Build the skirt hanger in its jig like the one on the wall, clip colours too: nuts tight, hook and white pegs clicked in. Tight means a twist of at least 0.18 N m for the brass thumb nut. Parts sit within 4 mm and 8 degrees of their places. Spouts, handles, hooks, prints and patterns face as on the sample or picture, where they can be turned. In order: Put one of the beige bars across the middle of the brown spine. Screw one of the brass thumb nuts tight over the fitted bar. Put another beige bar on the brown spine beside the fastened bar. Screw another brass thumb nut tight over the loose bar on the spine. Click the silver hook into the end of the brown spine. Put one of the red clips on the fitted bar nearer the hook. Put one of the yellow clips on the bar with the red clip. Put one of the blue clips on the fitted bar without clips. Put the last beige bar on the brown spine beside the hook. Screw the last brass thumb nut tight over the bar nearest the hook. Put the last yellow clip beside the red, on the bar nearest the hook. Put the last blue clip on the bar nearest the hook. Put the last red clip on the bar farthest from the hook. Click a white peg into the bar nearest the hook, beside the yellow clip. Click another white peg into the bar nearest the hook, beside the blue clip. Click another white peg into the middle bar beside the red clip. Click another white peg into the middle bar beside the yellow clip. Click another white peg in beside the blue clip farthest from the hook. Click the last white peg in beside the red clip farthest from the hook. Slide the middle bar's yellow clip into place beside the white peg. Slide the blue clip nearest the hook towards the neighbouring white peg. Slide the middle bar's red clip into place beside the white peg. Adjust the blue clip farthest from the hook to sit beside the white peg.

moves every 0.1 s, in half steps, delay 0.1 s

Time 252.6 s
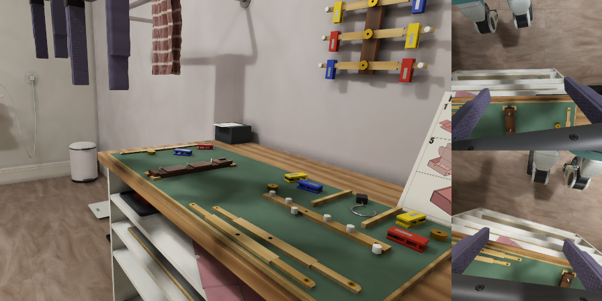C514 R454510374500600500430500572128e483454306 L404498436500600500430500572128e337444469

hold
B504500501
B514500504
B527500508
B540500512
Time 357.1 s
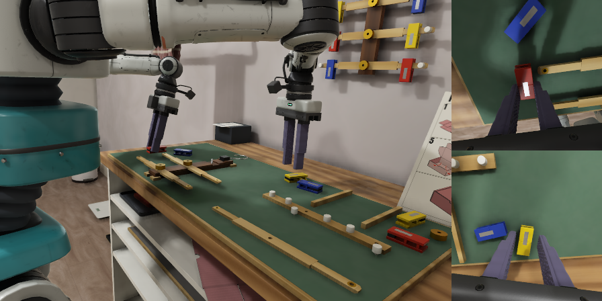C514 R548560454500600500459500591038e532481381 L445566498480597485560500420024e384498516

L515504478e517496495
L524498467
L531500457
L533500456
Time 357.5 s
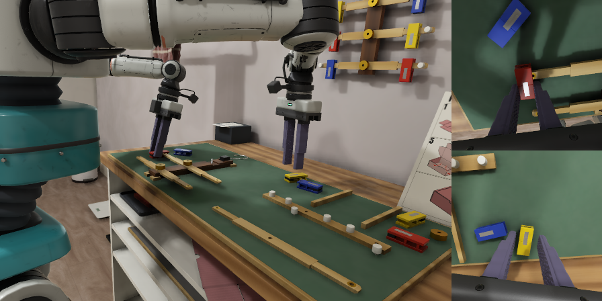C514 R548560454500600500459500591038e532481381 L449568493480597485560500420024e388498514

L530500461
L518500475
hold
hold
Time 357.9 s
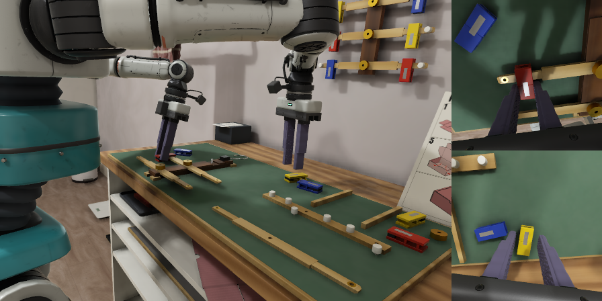C514 R548560454500600500459500591038e532481381 L455568485480597486560500420024e395499511

hold
L500500500500502500521
hold
hold
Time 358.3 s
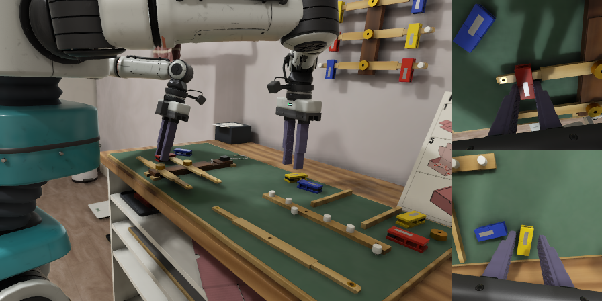C514 R548560454500600500459500591038e532481381 L455568485480597485559500420024e395499511

hold
hold
hold
L499484501
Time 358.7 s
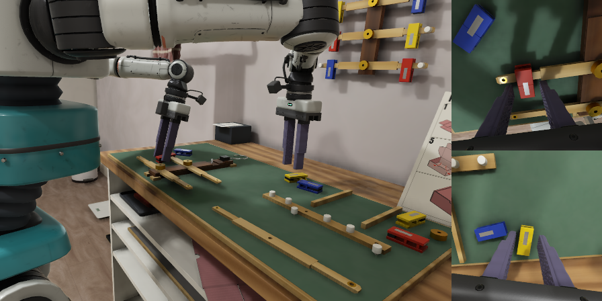C514 R548560454500600500459500591038e532481381 L455568485480597486559500419045e395499511

L499458501
L484432512500498500500
L457418527500494500500e454456524
L428428546500490500500e425454531
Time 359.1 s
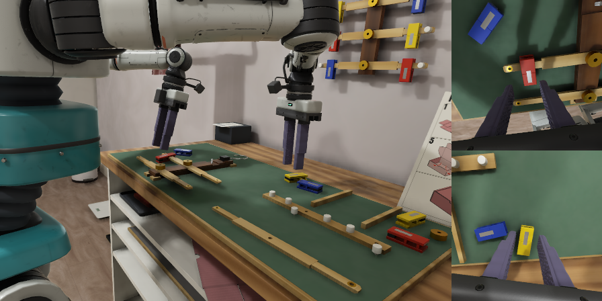C514 R548560454500600500459500591038e532481381 L452557487481597486560500420045e393495513

L407454559499488501500e398458532
L394476566499488501500e386472524
L392484566499488501500e379484514
L392488566500488503500
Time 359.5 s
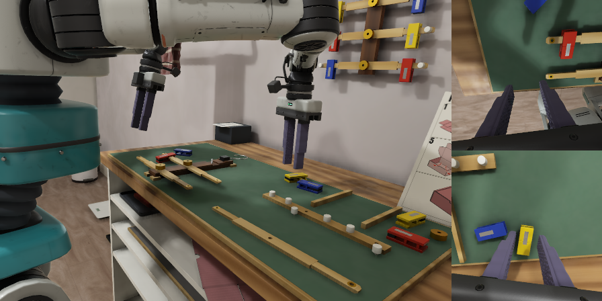C514 R548560454500600500459500591038e532481381 L431547500483597484567500426045e372486519

L393488567500488503500
L394488569499488501500
L392488568501488501500
L393488567501488501500
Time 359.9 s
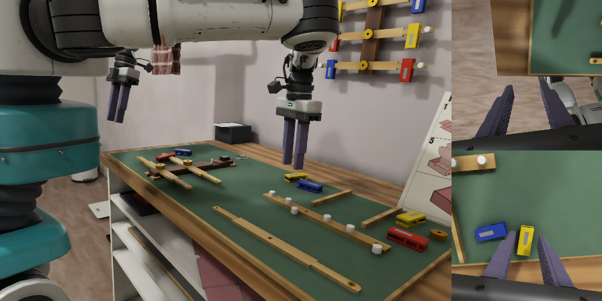C514 R548560454500600500459500591038e532481381 L407544515484597482574499433045e347486518

L396486567500486503500
L407488559500488503500
L426492547501492501500e453494476
L454496530501496501500e474492486
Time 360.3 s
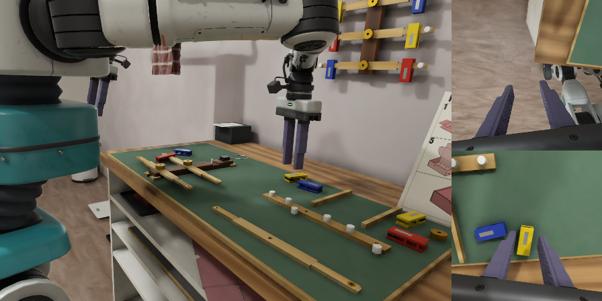C514 R548560454500600500459500591038e532481381 L385542528485597480580500440045e329486512

L481496512
hold
hold
L501500501500500500500
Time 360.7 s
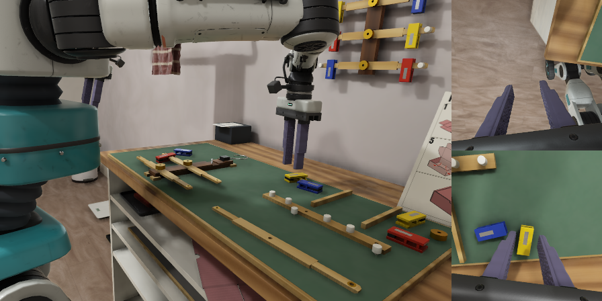C514 R548560454500600500459500591038e532481381 L381541531485597480581500441045e325485510

hold
R499512499499502501500
R499532499
R501544499
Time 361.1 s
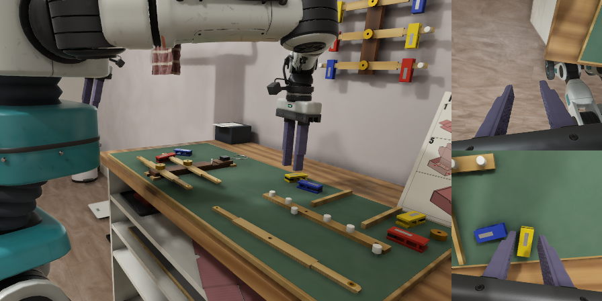C514 R548562454500600499460500592038e532481382 L381541531485597480581500441045e325485510

R501542499
R500530500
R500514500
hold
